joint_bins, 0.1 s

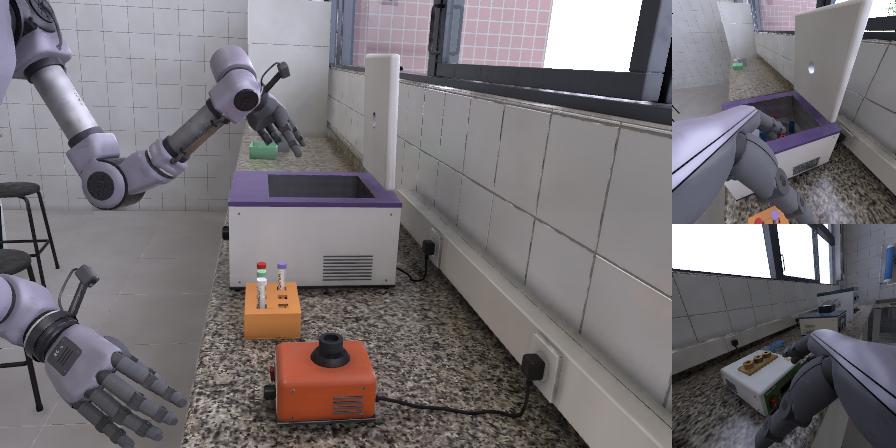R joints -14 8 113 154 34 -94, 501 -228 990, 73 27 -63, 54 -80 28, 96, tips 15 -12 123, 26 105 124, 5 106 125, -16 106 122, -40 102 103. L joints 28 -7 104 -50 -101 91, 544 357 1205, 55 10 -83, 19 -98 1, 96, tips 15 12 123, 26 -105 124, 5 -106 125, -11 -40 66, -27 -38 60. Torso joints 609. Base. Camera 771 -776 1391, -11 95 -29, 99 13 4

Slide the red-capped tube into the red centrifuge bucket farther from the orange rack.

128 128 128 128 128 128 255 128 128 128 128 128 128 128 128 128 128 128 128 128 128 128 128 128 128 128 128 128 255 128 128 128 128 128 128 128 128 128 128 128 128 128 128 128 128 128 128 128
